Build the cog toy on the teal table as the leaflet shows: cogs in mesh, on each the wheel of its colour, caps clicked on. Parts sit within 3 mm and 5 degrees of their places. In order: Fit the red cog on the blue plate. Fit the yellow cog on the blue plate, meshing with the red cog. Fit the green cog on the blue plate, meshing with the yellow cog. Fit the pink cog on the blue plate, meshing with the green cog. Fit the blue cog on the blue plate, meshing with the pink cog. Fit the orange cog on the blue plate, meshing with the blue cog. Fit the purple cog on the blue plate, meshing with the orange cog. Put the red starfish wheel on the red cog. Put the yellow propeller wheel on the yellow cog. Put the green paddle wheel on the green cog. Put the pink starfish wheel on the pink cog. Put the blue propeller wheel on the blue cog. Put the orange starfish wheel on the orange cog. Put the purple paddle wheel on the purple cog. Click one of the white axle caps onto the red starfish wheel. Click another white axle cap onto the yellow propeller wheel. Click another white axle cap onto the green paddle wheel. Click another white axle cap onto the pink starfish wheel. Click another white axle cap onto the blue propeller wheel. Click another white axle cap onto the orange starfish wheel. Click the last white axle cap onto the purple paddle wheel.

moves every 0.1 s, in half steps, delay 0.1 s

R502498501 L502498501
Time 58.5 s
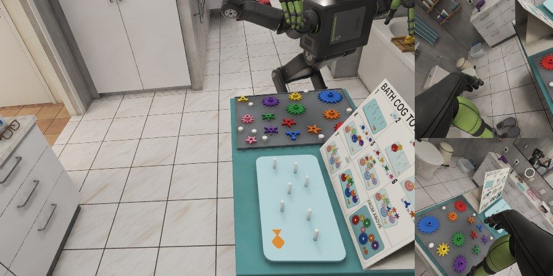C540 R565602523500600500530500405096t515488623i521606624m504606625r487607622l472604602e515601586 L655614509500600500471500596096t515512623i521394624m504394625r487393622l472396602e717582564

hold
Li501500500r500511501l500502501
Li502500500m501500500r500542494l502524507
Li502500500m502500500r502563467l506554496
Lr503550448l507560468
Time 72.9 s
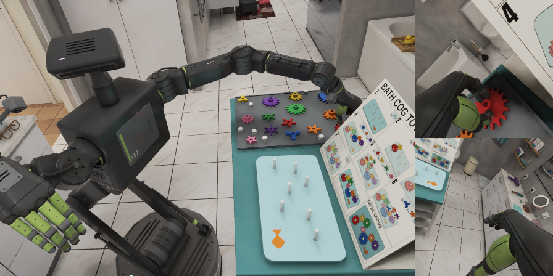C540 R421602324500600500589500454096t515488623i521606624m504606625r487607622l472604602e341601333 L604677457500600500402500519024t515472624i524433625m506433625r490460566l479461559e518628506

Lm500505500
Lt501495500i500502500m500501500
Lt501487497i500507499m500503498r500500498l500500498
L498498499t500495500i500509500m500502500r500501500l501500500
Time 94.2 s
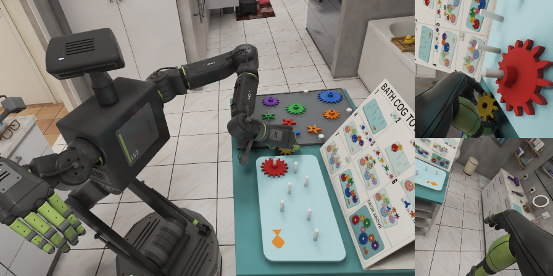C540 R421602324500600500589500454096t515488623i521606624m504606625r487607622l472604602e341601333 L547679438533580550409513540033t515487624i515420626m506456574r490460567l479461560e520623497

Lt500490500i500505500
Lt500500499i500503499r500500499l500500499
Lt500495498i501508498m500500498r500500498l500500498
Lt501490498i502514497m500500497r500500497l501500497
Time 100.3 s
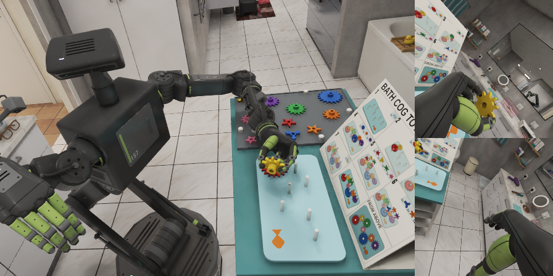C540 R421602324500600500589500454096t515488623i521606624m504606625r487607622l472604602e341601333 L525635376453500412412508547021t515479624i515432625m506455563r490458556l478458551e517650503

hold
Le503482502
hold
hold
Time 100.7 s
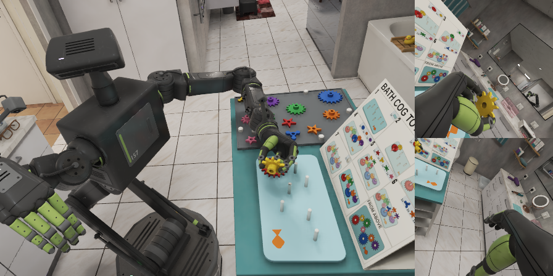C540 R421602324500600500589500454096t515488623i521606624m504606625r487607622l472604602e341601333 L525635376453500412412508547021t515479624i515432625m506455563r490458556l478458551e517647504

hold
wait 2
Ri501500500r500495501
Rm501500500r500472499l501485506
Ri502500500m502500500r501440477l505454502
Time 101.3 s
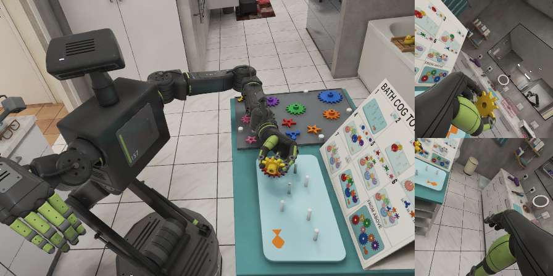C540 R421602324500600500589500454096t515488623i522605624m504606625r487603622l472604603e341601333 L525635376453500412412508547021t515479624i515432625m506455563r490458556l478458551e518646504

Rr502443452l507437477
Rr505469448l506455454
Rr502494470l504484459
Rr500499493l500500480
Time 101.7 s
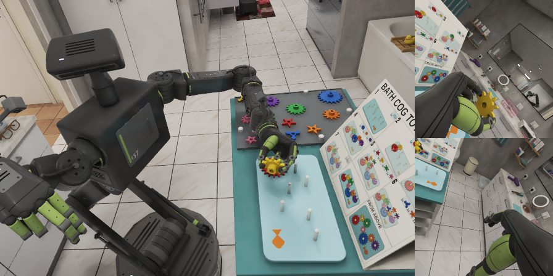C540 R421602324500600500589500454096t515488623i523606624m506606625r490540572l478537572e341601333 L525635376453500412412508547021t515479624i515432625m506455563r490458556l478458551e518646504

Rr500500498l500501494
Rr500500497l501500497
R503500500504502498500
R508506493511506493500r500500499
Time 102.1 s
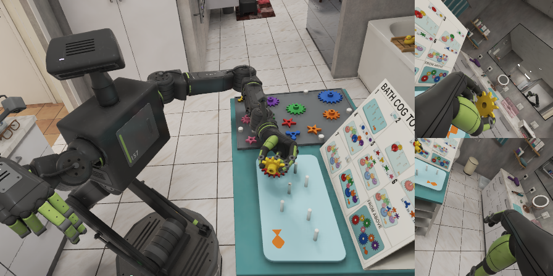C540 R421602324500600500589500454096t515488623i523606624m506606625r490540567l479539560e341601333 L525635376453500412412508547021t515479624i515432625m506455563r490458556l478458551e518646504

R514512486518510486500
R522520479529514482500
R531526474537518479500
R542532472546520478500
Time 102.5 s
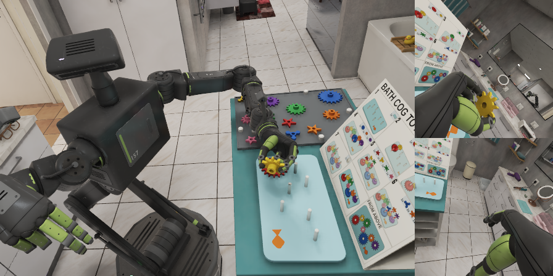C540 R425605321511598518584500446096t515488623i523606624m506606625r490540566l479539559e342607330 L525635376453500412412508547021t515479624i515432625m506455563r490458556l478458551e518646504

R555536472553522478500
R568540475559522480500
R583544482563524481500e547570453
R599546491568522485500e564576451
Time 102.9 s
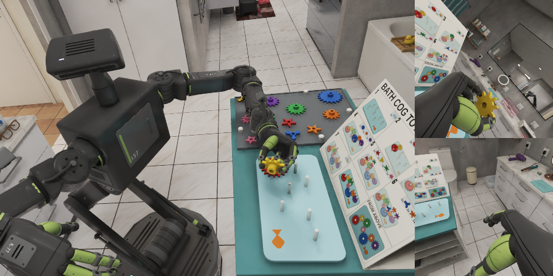C540 R438613316531580552575513435096t515488623i523606624m506606625r490540566l479539559e347620321 L525635376453500412412508547021t515479624i515432625m506455563r490458556l478458551e518646504

R614544504571520490500e577572454
R624546517572518499500e588560460 Le500502500
R632542533569514503500e596548466
R636536551564512510500e604536472
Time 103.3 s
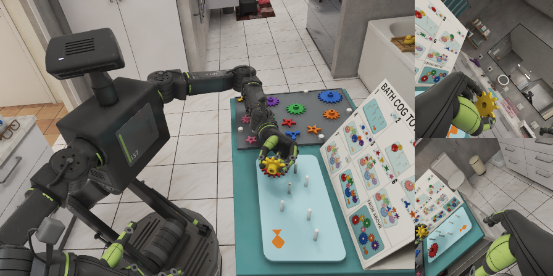C540 R464621319543542580567545441096t515488623i523606624m506606625r490540566l479539559e364635311 L525635376453500412412508547021t515479624i515432625m506455563r490458556l478458551e517646504

R635534568559510516500e607530480
R626530582552508521500e608520489
R617528590545506523500e605508496
R606526594537506524500e600500503 L498498503
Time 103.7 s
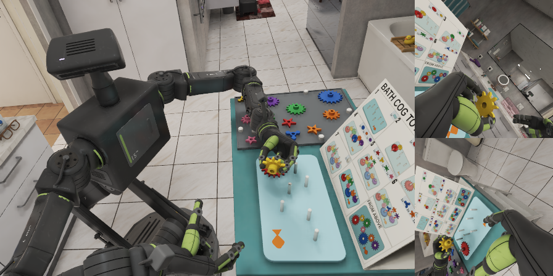C540 R492628334544511589556574463096t515488623i523606624m506606625r490540566l479539559e388642307 L525635376453500412412508547021t515479624i515432625m506455563r490458556l478458551e517646504

R592524593530506524500e589492507
R575520590524504524500e578490511
R561518581518504522500e567486512
R546516567512504517500e554486512
